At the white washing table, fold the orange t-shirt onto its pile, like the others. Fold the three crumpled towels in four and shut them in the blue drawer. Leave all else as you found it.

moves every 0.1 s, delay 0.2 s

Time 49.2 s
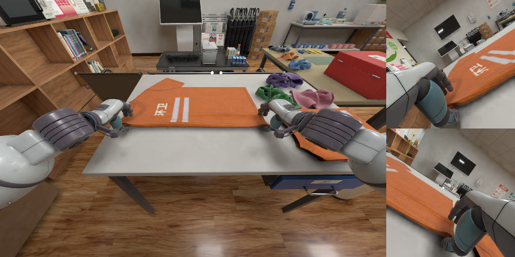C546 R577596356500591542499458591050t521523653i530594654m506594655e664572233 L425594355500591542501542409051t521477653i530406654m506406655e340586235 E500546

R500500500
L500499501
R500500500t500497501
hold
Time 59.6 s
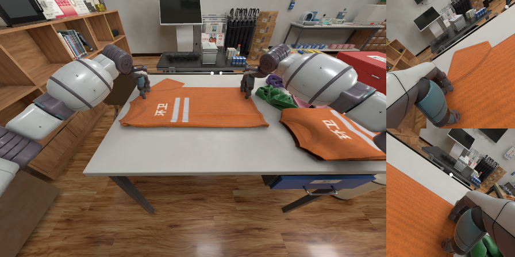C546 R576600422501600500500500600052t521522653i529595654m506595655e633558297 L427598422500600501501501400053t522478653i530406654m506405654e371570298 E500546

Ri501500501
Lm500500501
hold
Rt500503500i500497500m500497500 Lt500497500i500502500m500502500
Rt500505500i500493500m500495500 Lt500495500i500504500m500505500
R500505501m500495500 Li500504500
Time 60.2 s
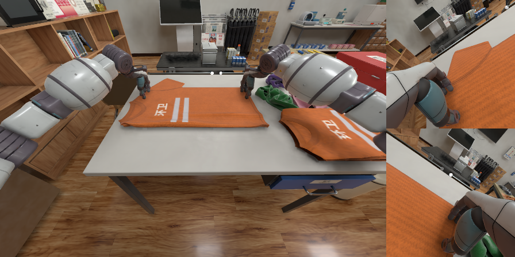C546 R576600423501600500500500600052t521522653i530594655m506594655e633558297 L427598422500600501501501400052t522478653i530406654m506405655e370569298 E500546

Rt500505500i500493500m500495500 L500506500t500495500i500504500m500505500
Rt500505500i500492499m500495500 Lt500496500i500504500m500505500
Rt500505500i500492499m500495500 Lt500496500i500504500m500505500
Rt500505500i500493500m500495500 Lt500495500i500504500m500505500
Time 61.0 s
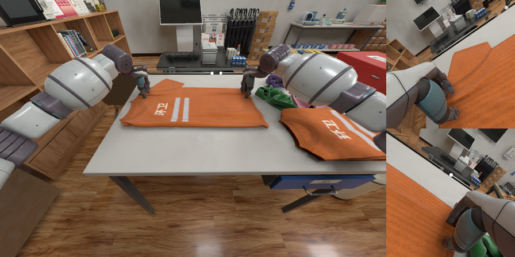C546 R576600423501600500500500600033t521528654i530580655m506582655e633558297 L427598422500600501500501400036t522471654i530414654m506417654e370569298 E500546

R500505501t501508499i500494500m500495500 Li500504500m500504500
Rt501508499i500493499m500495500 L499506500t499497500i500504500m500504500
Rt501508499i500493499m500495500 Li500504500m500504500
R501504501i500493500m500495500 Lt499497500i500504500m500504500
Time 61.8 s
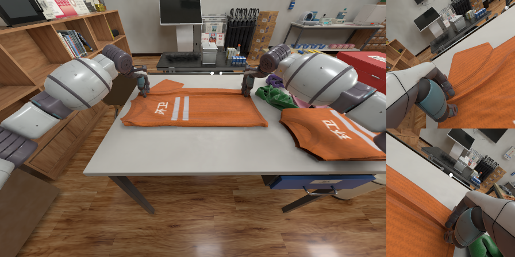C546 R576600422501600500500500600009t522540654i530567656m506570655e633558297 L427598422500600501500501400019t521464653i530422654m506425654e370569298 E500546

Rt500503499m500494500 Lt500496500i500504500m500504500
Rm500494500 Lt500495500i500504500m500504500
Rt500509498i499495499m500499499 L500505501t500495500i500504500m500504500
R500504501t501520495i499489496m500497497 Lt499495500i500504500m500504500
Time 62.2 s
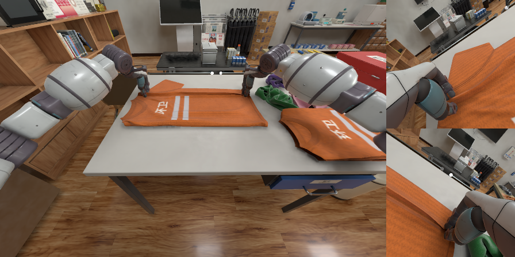C546 R576600422501600500500500600001t522542654i530563655m506564655e633558297 L427598422500600501500501400011t522460653i530427654m506430654e370569298 E500546

Rt502529490i499483493m500495496 Lt499495500i500504500m500505500
Rt503531488i499480491m501493496 L499506500t500494500i500505500m500505500
R500505501 Lt500494500i500505500m500505500
Ri496487494m501493496 L499506500t500498499i500506500m500502500
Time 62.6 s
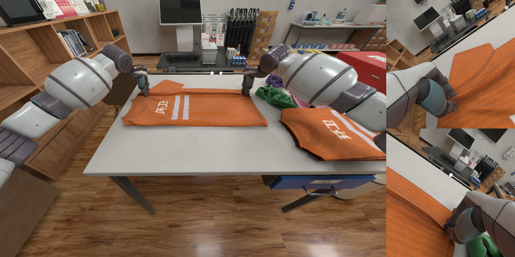C546 R576600422501600500500500600000t521548653i533557653m506563653e633558297 L427598422500600501500501400003t521456654i530431655m506434655e371569298 E500546

R501504501i499485493 Lt500492498i500504499m500503499
Lt501481494i500511496m500507497
L499506500t502471490i499516493m501510496
R501505501 Lt503467487i499519491m501511494
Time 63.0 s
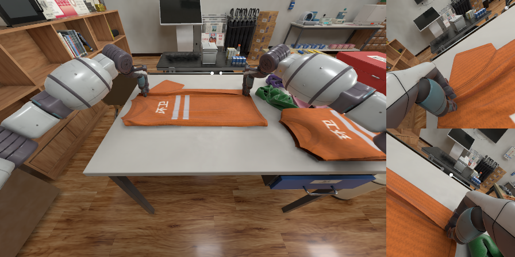C546 R576600422500600500500500600000t517549653i528558653m506564654e633558297 L427598422500600501500501400002t522457654i530434655m506436655e371569298 E500546

hold
Li499518492
Lm501510495
L500505501
hold
R501504501
L500505500499500501500
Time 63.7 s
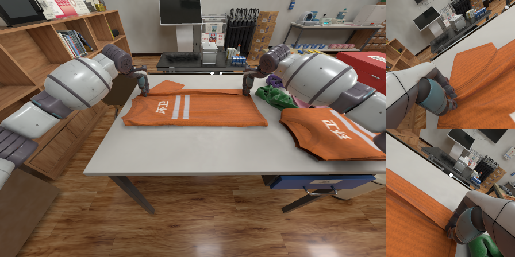C546 R576600423500600501500499600000t517549653i528558653m506564654e633558297 L427598422500600501501501400000t523454654i532435655m506438654e371569298 E500546

R501505501
hold
L500506501
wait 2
R501504501
L500505501
R501505501
hold
L500506500
hold
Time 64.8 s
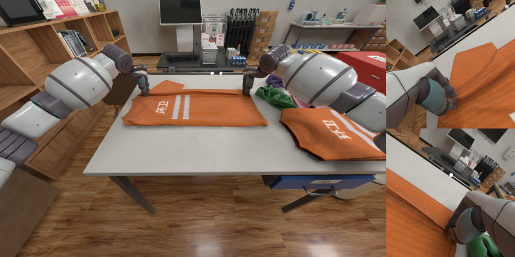C546 R576600423500600501500499600000t517549653i528558653m506564654e633558297 L427598422500600501501501400000t523454654i532434655m506438654e371569298 E500546

hold
L500505501
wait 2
R502501500 L500502499
R502497498 L499498498
R503491496 L499492496
R502485493499500501500 L499486493499500500500
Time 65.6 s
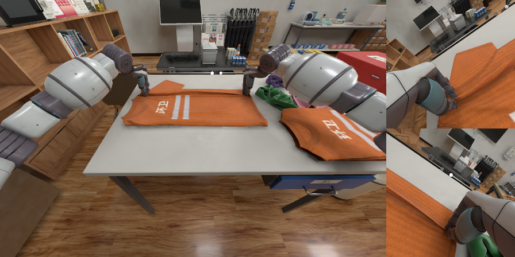C546 R576599422501600500500500600000t517549653i528558653m506564654e633558297 L427598422500600500501500400000t523454654i532434655m506438654e371568298 E500546

R502480490 L499481490
R502478488498500500500 L499479488498500500500
R501479487497500500500 L500479486497501500500
R500479486497500500500 L499480485496501500500
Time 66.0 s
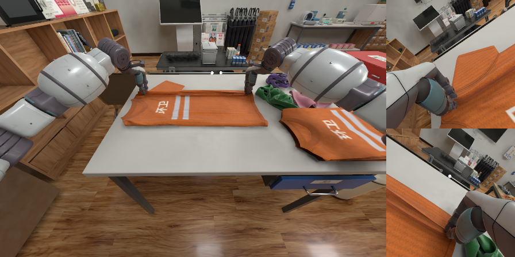C546 R577593419500600499500501600000t517549653i527558653m506564654e635556295 L426592418500600500501500400000t523454654i532434655m506438654e369567297 E500546

R501481484497500500500 L499482484496500500500
R500481482497500500500 L499482483496500500500
R501482481496500500500 L500482481497500500500
R500482481496500500500 L500481481497500500500
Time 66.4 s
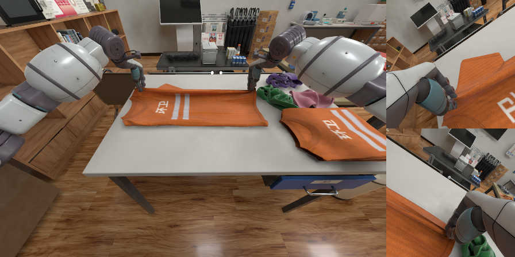C546 R577585412500600496500504600000t517549653i527558653m506564654e637552294 L426585412500600495500495400000t523454654i532434655m506438654e367564296 E500546

R500483481496500500500 L499482481496500500500e492489496
R500483480496500500500 L499482481496500500500
R501483480496500500500 L499483480496500500500
R500482480497500500500 L500482480496500500500
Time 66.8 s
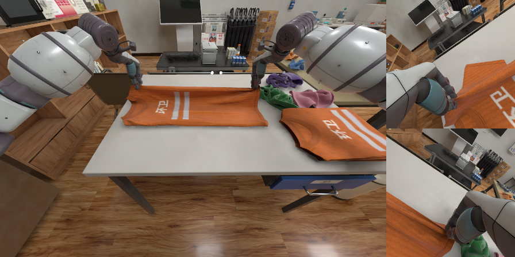C546 R577578404500600491500509600000t517549653i527558653m506564654e640549291 L426577404500600491500491400000t523454654i532434655m506438654e364560295 E500546

R500483481497500500500 L500482481497500500500
R500483481496500500500 L500482482497500500500
R501482481496500500500 L499483482496500500500
R500482481497500500500 L500482482496500500500
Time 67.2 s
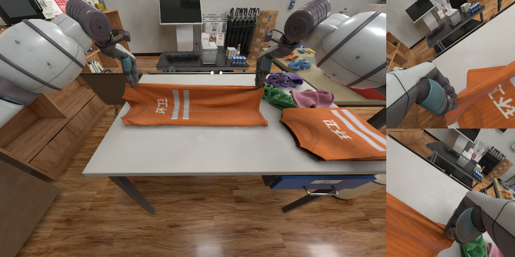C546 R577571396500599487500513599000t517549653i527558653m506564654e643546289 L426570396500599487500487401000t523454654i532434655m506438654e362557293 E500546

R500483482497500500500 L500482481497500500500
R500483482497500500500 L500481481497500500500
R501482482497500500500 L500482481497500500500
R501482481497500500500 L500483482497500500500e496489498
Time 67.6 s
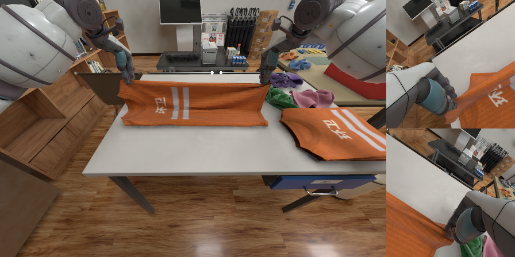C546 R577564388500599483500517599000t517549653i527558653m506564654e645543287 L426562388500599483500483401000t523454654i532434655m506438654e360554292 E500546

R500483481496499500500 L500483482497500500500
R500483481496499500500 L499482482496500500500
R500482481497500500500 L500483481496501500500
R500482481497500500500 L500482481497501500500e494484496
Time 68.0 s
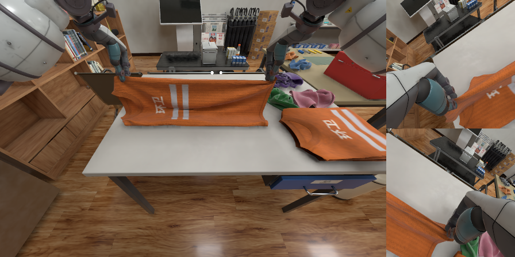C546 R577556381500598479500521598000t517549653i527558653m506564654e646540285 L426555380500598479501479402000t523454654i532434655m506438654e358550291 E500546

R500483481497500499500 L499482481497500500500e491477493
R500483481497500500500 L499482481497500500500e490474491
R500484483497500500500 L500484483497500500500e491476491
R500487485497500500500 L500486485e494482494
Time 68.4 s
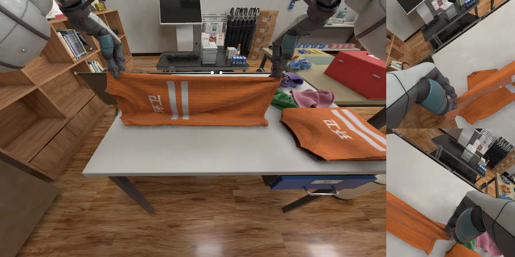C546 R577549373500597476500524597000t517549653i527558653m506564654e648537283 L426548372500597475500475403000t523454654i532434655m506438654e356544289 E500546

R500491489 L499490489498500500500e496488496
R500493493498500500500 L499494493498500500500e497491497
R500495497 L500496497e499493498
hold
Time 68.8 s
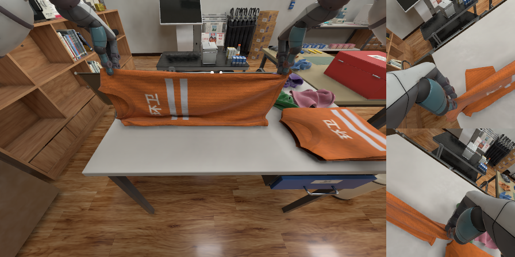C546 R577544367500596473500527596000t517549653i527558653m506564654e649534282 L426543366500596473500473404000t523454654i532434655m506438654e353537286 E500546

hold
hold
hold
hold
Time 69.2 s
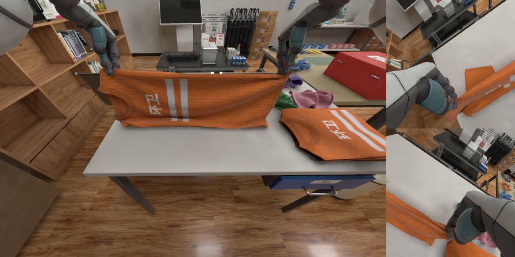C546 R577544367500596472500528596000t517549653i527558653m506564654e649534282 L426543366500596472500472404000t523454654i532434655m506438654e353536286 E500546

hold
hold
hold
hold
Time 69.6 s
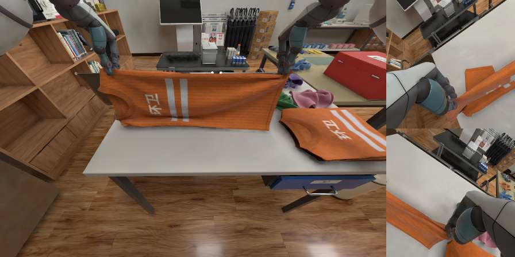C546 R577544367500596472500528596000t517549653i527558653m506564654e649534282 L426543366500596472500472404000t523454654i532434655m506438654e353536286 E500546

hold
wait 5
R500502502 L500501503
R500504506499500500500 L500503506499500500500
R500507511498500500500 L500507511498500500500
